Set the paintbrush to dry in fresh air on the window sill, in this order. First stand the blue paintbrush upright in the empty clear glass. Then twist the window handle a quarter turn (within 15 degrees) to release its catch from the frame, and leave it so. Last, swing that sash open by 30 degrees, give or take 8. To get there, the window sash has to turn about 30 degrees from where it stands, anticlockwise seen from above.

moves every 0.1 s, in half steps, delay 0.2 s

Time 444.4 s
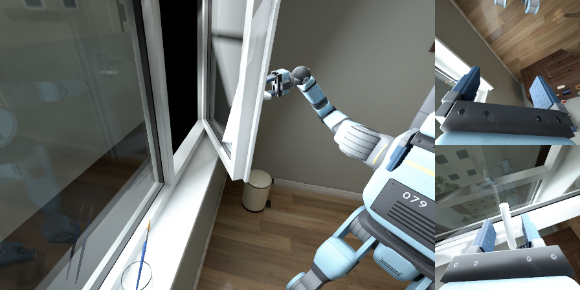C533 R552564457408526471525597505050e660619508 L589554309500600500554500416094e657523238

R515496504e488520497
R506498501e496504498
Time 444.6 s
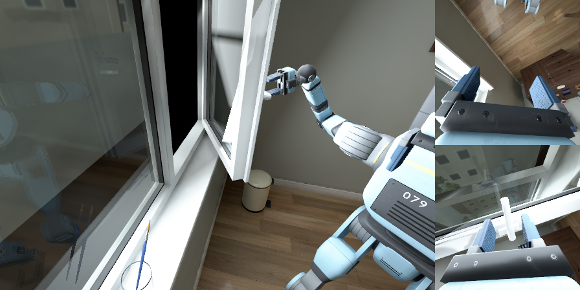C533 R557563459408525471525597505050e658624508 L589554310500600500554500416094e657523238

Re497500500
R500500500
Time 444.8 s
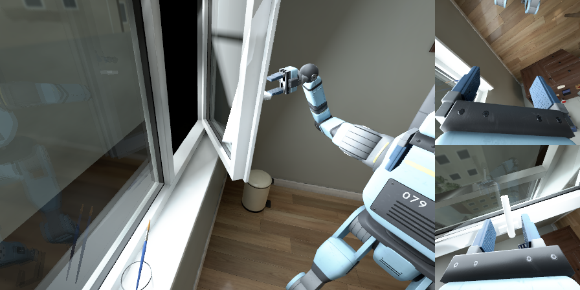C533 R558562459408526470525597505050e658625507 L589554310500600500554500416094e657523238

hold
hold
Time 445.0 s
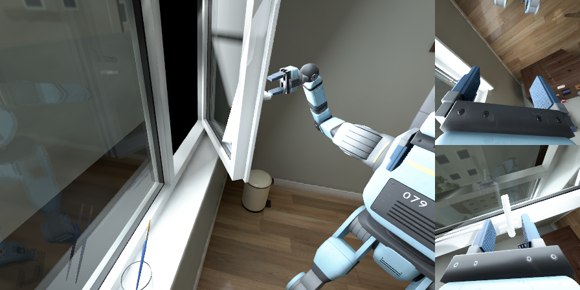C533 R558562459408526470525597505050e658625507 L589554309500600500554500416094e657523238

hold
hold
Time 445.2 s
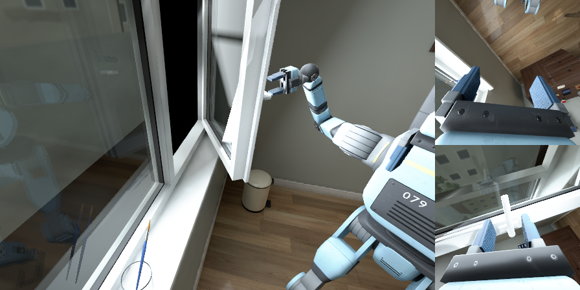C533 R558562459408526470525597505050e658625507 L589554310500600500554500416094e657523238

hold
hold
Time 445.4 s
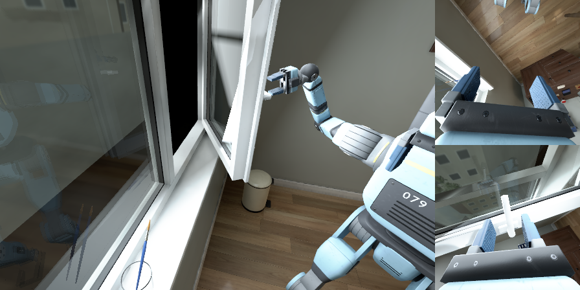C533 R558562459408526470525597505050e658625507 L589554309500600500554500416094e657523238

hold
hold
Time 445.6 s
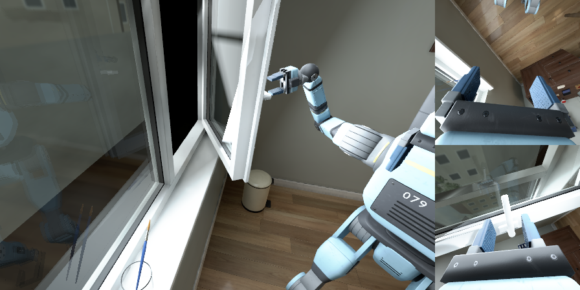C533 R558562459408526470525597505050e658625507 L589554309500600500554500416094e657523238

hold
hold
